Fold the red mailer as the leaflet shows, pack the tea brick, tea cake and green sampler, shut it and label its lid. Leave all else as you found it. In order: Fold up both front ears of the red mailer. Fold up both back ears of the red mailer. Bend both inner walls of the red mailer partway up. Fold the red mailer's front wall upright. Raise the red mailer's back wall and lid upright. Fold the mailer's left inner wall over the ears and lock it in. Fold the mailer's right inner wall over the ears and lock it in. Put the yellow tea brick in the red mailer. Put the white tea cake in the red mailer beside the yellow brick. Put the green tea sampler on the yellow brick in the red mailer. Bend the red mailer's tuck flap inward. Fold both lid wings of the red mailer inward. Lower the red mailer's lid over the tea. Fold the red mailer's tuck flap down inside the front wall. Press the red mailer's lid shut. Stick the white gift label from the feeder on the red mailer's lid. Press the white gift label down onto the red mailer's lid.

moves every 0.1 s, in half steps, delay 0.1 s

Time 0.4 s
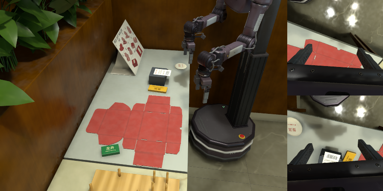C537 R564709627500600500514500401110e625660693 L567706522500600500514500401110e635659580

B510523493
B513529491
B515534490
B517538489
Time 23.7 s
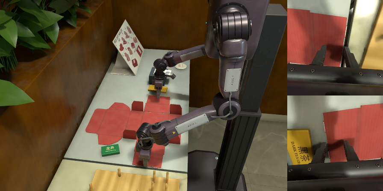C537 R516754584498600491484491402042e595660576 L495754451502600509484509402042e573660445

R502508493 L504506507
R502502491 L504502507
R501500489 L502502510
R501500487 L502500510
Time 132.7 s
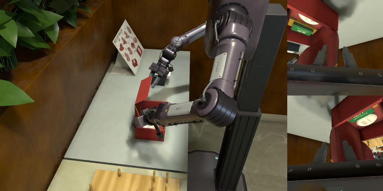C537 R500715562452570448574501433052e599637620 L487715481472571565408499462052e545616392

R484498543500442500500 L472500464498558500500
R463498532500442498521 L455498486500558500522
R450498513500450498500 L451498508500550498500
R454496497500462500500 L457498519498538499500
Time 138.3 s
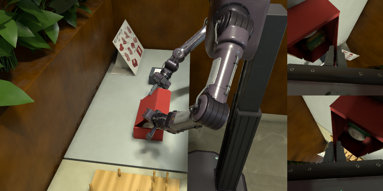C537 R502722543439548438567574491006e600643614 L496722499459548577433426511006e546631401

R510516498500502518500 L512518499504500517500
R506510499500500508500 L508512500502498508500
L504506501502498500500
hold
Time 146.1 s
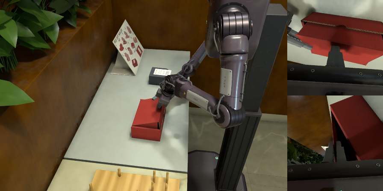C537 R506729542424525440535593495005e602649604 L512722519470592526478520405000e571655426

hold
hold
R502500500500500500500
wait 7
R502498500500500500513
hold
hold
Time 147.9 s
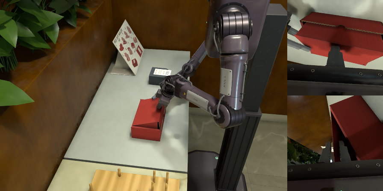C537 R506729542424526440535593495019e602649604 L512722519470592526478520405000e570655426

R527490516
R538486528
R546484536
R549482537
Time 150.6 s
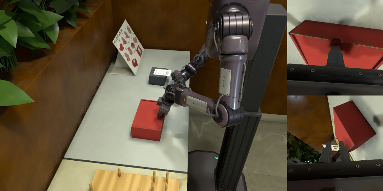C537 R524722561422528444537593495018e615635616 L513733519471592527475520405000e570655428

R518518621511530495500 L502458493498502499508
R522520637511532495506 L504470484495502497515
R521520641511534495500 L505482472493502498500
R521520641513534495504 L507490455491504496525
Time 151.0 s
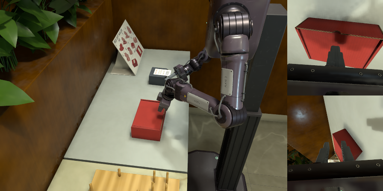C537 R528727590413535466539592493028e621630616 L514726515473593524474517405006e572654425

R523520641513534495500 L507492436491504496500
R521518625511532495500 L511494419493504496519e524476457
R517514595509526496500 L511494404491504496500e531468449
R510508557506516499500 L514496389491502498510e538462447
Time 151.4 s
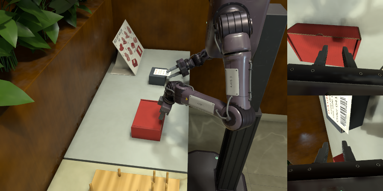C537 R532731617409540489541591492032e624630614 L515724499476595519471511405035e578649416

R506502523 L516498374491502498500e538452439
R502502508502502500503 L516498358491504496510e533438432
R500502502 L516498348491504496500e520422425
L516500358493502496505
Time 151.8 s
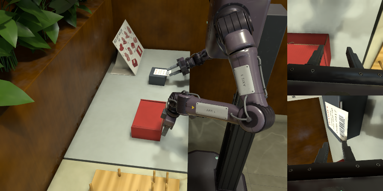C537 R533731620409540491541591491033e624631614 L519724468479597513469506405055e585635401

L513500386495502497500
L508500426496502499500
L503500470
hold
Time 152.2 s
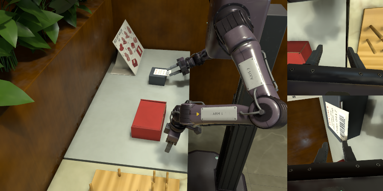C537 R533731620409540492541591491034e624631614 L521724450480597511468504405060e585624393

hold
hold
hold
B499499500
B492494498
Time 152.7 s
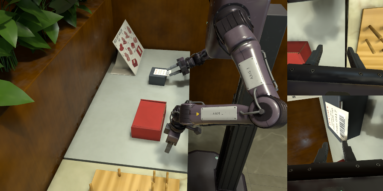C537 R533731620409540492541591491034e624631614 L521724451480597510468503405060e585624393

L502498501 B481485496
B471477494
B468475493
B474480494
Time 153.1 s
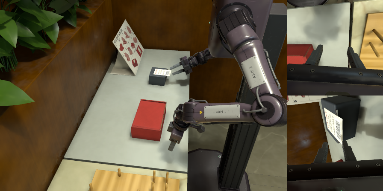C537 R544731627409541493541591491035e638631620 L529724457481597511466504406060e595623400

B487490497
hold
hold
hold
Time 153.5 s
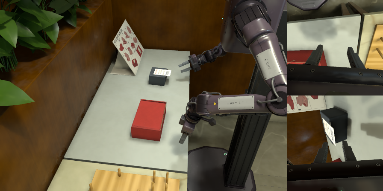C537 R552731631409540494541591490035e642631622 L536723462480597510466503406060e598624402

hold
hold
hold
hold
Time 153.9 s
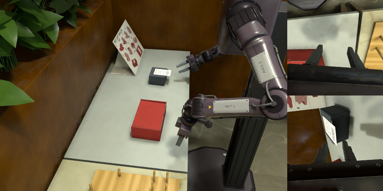C537 R551731631409540494541591491035e642631622 L535723461480597511466503406060e598624402

hold
hold
R476514496
R455526496
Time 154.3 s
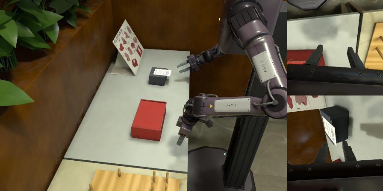C537 R550732631409541494541591491035e641632622 L535724461480597511466503406060e598624402

R441520495
R436512495
R449504495
R468500498501502498479
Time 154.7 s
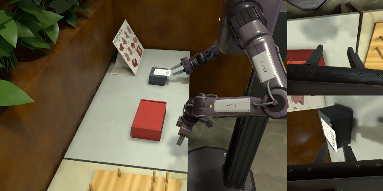C537 R537736629409540494540591490035e633638620 L535724461480597511466503406060e598624402

R485494500
R498492499500500500500
R502494499
hold
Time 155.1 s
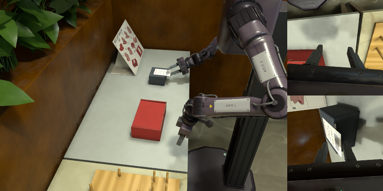C537 R534735629409541494541591491035e633638621 L535724461480597511466503406060e598624402

hold
R502498499500500500475
R502498499
hold
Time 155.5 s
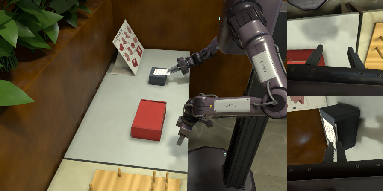C537 R534735629409541494541591491000e633638621 L535724461480597511466503406060e598624402

hold
hold
hold
hold
R502494499
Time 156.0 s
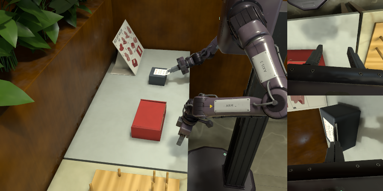C537 R534735629409541494541591491000e633638621 L535724461480597511466503406060e598624402

R500488500
R498480501
R496472501
R496466501
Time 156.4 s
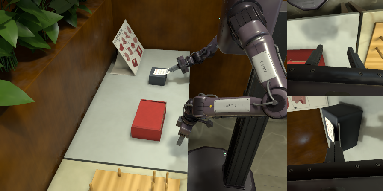C537 R533732630409541494541590490000e634635623 L535724461480597511466503406060e598624402

R494458500
R496448501
R500442500
R501446498
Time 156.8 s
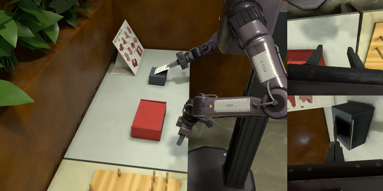C537 R532722630409541495542590491000e638627628 L535724461480597511466503406060e598624402

R501458496
R498474494
R497488488
R498494478501498502500
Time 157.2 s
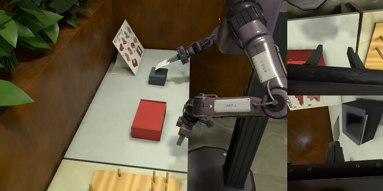C537 R532714629409541494542590491000e639623631 L535724461480597511466503406060e598624402

R495496468
R493496460
R489494451
R489494443
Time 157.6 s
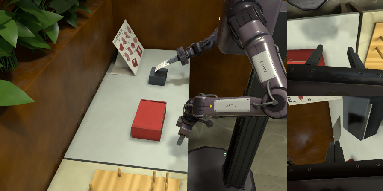C537 R530713622409541494541591491000e640625629 L535724461480597511466503406060e598624402

R486496435
R485496429
R483496422
R480496412500498500500
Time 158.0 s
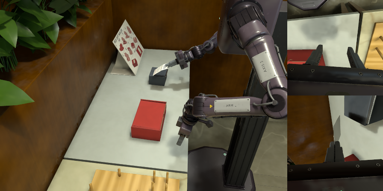C537 R527713607409541494541591491000e640630624 L535724461480597511466503406060e598624402

R480498404
R478498398
R476496390
R474496383
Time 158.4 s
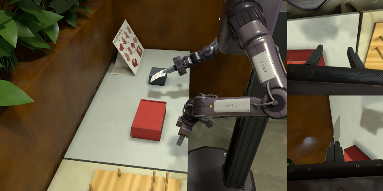C537 R521712585409541493541591491000e639640614 L535724461480597511466503406060e598624402

R473498377
R470500369
R469498363
R467498358
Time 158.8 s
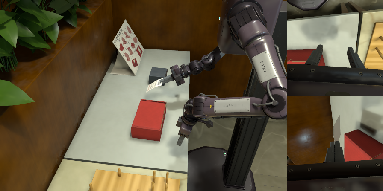C537 R514712557409541493541591491000e633652596 L535724461480597511466503406060e598624402

R467498356500498500500
R473498379
R483498414
R492498457
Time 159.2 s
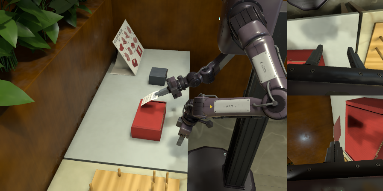C537 R507712528409541493541591492000e625658576 L535724461480597511466504406060e598624402

R499498490
hold
hold
hold
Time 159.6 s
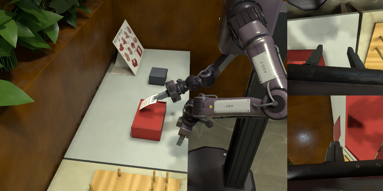C537 R507712524409541493541591492000e624658575 L535724461480597511466503406060e598624402

hold
hold
R504500505
hold
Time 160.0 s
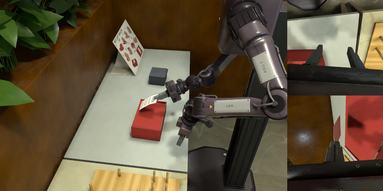C537 R507712524409541492541591492000e624658575 L535724461480597511466503406060e598624402

hold
hold
hold
R501524498
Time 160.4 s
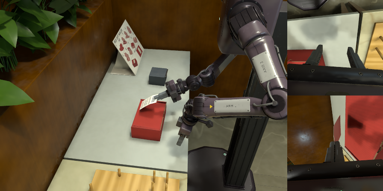C537 R507712525409541492541591492000e624658576 L535724461480597511466503406060e598624402

R501546498
R502538499
R502522501
R509516502
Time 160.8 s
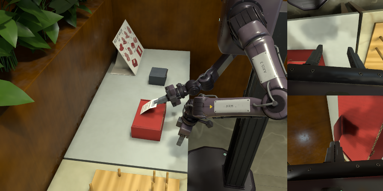C537 R507720524409541492541591492000e621659573 L535724461480597511466503406060e598624402

R515518500
R516522500
R516522498
R514524498
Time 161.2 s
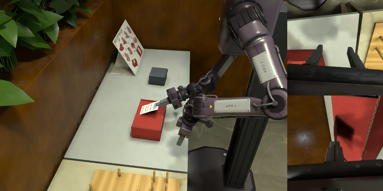C537 R510725524409541492541591492000e621659572 L535724461480597511466503406060e598624402

R512524499
R509522502
R506520500
R504514501
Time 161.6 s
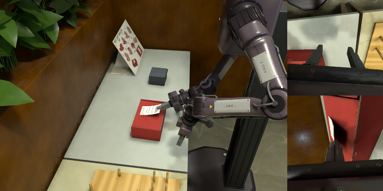C537 R511730523409541492541591492000e620659571 L535724461480597511466503406060e598624402

R502508501
hold
hold
hold
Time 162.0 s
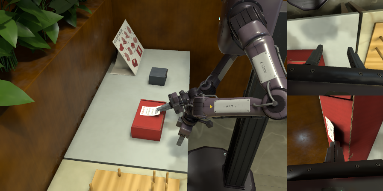C537 R511731523409541492541591492000e620659570 L535724461480597511466503406060e598624402

R502496501500500500510
R502494501500500500512
R502492501
R502490501500500500516
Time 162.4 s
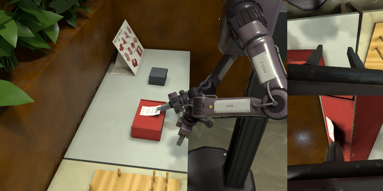C537 R511730523409541492541591492000e620659571 L535724461480597511466503406060e598624402

hold
hold
hold
R504498501
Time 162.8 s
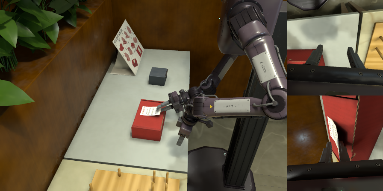C537 R511730523409541492541591492016e620659571 L535724461480597511466503406060e598624402

R514498498
R526496497499500498497
R532492495498500494500
R534488495498502486500
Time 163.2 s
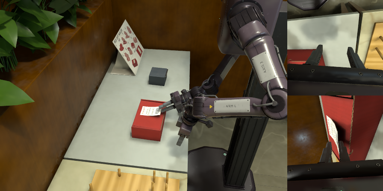C537 R516729522410543492543590492016e624658572 L535724461480597511466503406060e598624402

R528488496498504478493
R518490499498506469495
R501496502499506467500
R488502503499506467500
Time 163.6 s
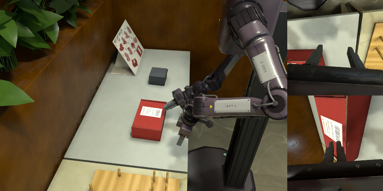C537 R520727522421561495561578489006e628657570 L535724461480597511466503406060e598624402

R481504507499506467500
R479504508497506466494
R477504508497506466500
R479506506498506469500
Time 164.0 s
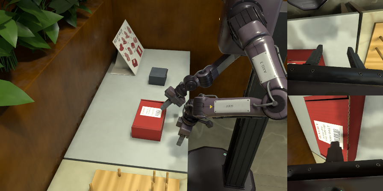C537 R515728523439579497579560484000e621658565 L535724461480597511466503406060e598624402

R481516505499504482500
R483526507
R493526504
R499520502
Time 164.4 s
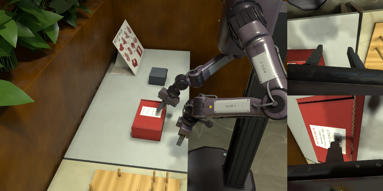C537 R511733524446584498583553483000e615659562 L535724461480597511466503406060e598624402

R502516501
R500508500
R494494502e488504516
R485482504e482506517
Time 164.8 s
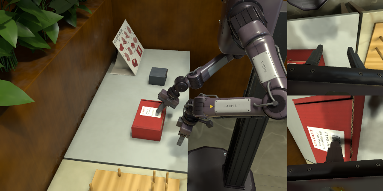C537 R511734524446584498583553483000e614659563 L535724461480597511466503406060e598624402

R467482509
R459490509
R467504507
R483514505
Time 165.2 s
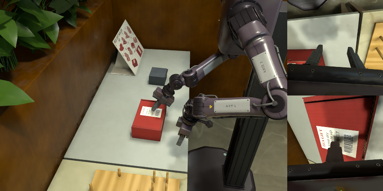C537 R502733525446584498583553483000e608660563 L535724461480597511466503406060e598624402

R495516504
R497508505
R495496505
R485484506
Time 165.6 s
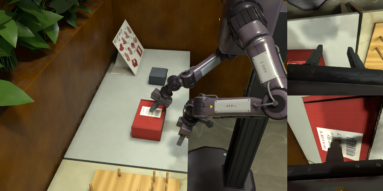C537 R501734526446584498583553483000e606660563 L535724461480597511466503406060e598624402

R467482509
R459490509
R469504508e465502508
R483514505e473502514
